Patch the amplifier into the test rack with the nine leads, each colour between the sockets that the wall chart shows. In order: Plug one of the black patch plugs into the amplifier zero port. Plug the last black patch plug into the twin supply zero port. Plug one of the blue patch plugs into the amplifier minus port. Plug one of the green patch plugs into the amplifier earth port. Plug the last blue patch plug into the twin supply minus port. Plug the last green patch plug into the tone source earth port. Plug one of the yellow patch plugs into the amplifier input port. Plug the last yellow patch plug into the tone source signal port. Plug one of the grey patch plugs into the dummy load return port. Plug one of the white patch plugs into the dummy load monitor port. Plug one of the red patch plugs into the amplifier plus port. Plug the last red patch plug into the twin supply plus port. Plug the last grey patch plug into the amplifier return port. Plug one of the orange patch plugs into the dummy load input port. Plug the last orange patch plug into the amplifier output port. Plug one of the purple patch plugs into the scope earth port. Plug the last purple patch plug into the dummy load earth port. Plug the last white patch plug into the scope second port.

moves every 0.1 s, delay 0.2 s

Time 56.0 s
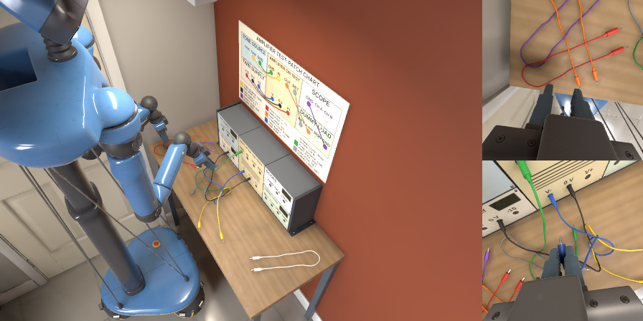C548 R465791505548587515530500405011e412756421 L402793553512599507551500414030e338752496

R496534538501486500500
R508533530501492501500
R518531522500496501500
R524524517
R524515516
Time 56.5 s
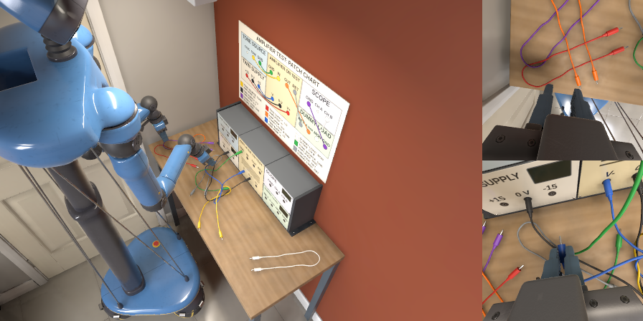C548 R465808524542587525551500414011e416755432 L401793553512599507551500414030e338752496

R522508514
R518504511
R510501506
hold
hold
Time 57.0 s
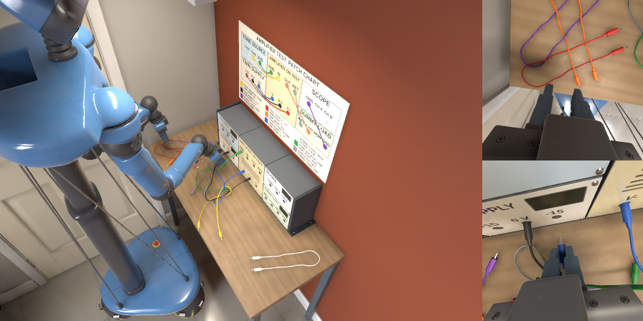C548 R477815532542587526552500415011e421753443 L402793553512599507551500414030e338752496

R500500500
hold
R501500501
R507500505501500499500
R513500509
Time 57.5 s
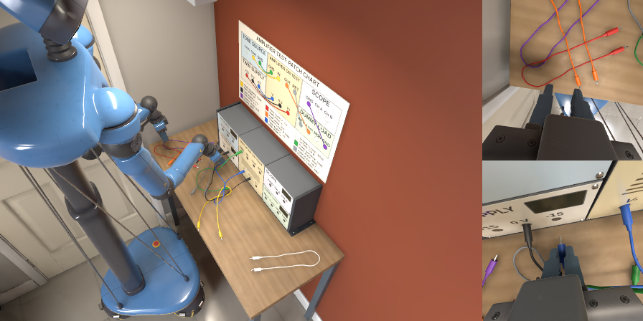C548 R477815532542587526552500415011e422752444 L401793553512599507551500414030e338752496

R513500508501500499500
R510500506
R509499505
R510499505
R511499507
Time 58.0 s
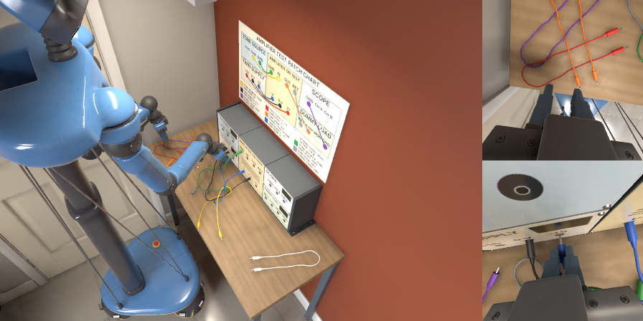C548 R483815535543586527552501415011e424751447 L402793553512599507551500414030e338752496

R513499508
R516499510
R519499512
R519499512
R514499509
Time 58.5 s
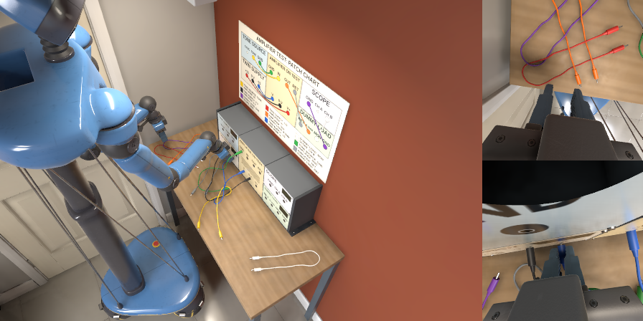C548 R485815537541587526552500415012e427749452 L401792552512599507551500414030e338752496

R506499504
R500499500
R498499499
hold
hold
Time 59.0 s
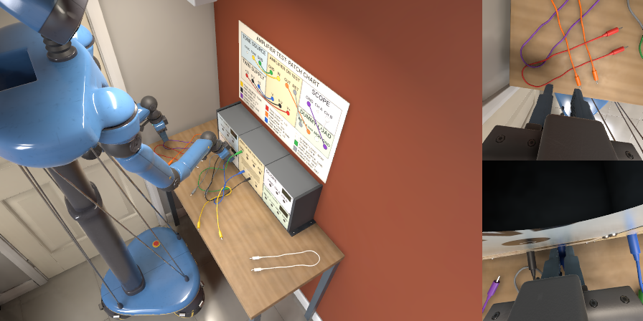C548 R486815537542587526552500415011e427749451 L402793553512599507551500414030e338752496

hold
R500499500500501499512
hold
R499499499500500500500
hold
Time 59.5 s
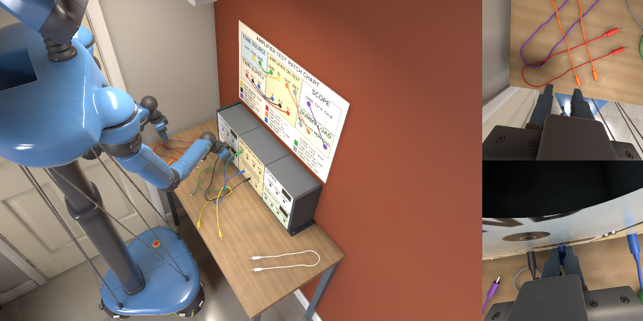C548 R486815537543586526552500414011e427749451 L402793553512599507551500414030e338752496

hold
hold
R500500500500500500503
hold
R499499500
